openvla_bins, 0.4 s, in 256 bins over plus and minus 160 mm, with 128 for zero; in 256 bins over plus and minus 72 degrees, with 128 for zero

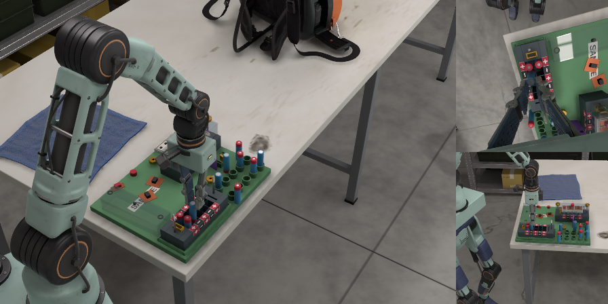R -80 111 1517, 1 76 65, -84 -35 41, 16. Base. Camera 2066, 0 -75 -66

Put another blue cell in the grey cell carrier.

128 144 143 129 128 128 58 128 128 128
